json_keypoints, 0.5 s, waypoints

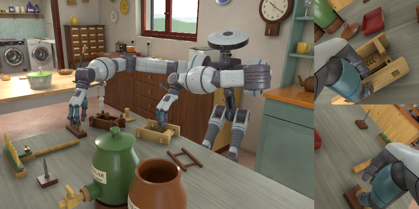R 879 -550 95, 0 1 -100, 98 20 0, 28, tips 22 34 153, 30 82 155, 6 82 154. L 609 -192 58, 0 0 -100, -100 -1 0, 6, tips 22 -44 153, 29 -71 154, 6 -71 154. Base. Camera 1753 420 619, -82 -47 -33, -50 87 1
{"right": {"points": [879.1, -550.7, 215.1, 855.2, -554.3, 95.2, 902.1, -545.0, 95.1], "thumb": [21.5, 34.2, 153.0], "index": [30.1, 82.3, 154.9], "middle": [5.7, 82.5, 154.3]}, "left": {"points": [609.3, -192.6, 178.5, 595.9, -192.4, 58.5, 622.1, -192.2, 58.4], "thumb": [21.7, -44.0, 152.7], "index": [29.1, -70.5, 154.1], "middle": [5.9, -70.8, 154.1]}, "base": [0.0, 0.0, 0.000]}

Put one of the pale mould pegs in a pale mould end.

{"right": {"points": [877.6, -549.1, 191.7, 860.9, -552.9, 71.6, 896.9, -545.8, 71.9], "thumb": [21.5, 39.2, 153.0], "index": [30.1, 74.6, 154.9], "middle": [5.7, 77.5, 154.3]}, "left": {"points": [629.0, -194.9, 173.9, 622.9, -193.3, 53.7, 642.9, -193.6, 54.3], "thumb": [22.5, -61.4, 146.7], "index": [29.3, -59.0, 149.6], "middle": [6.4, -64.8, 151.3]}, "base": [-0.1, 0.1, 0.000]}
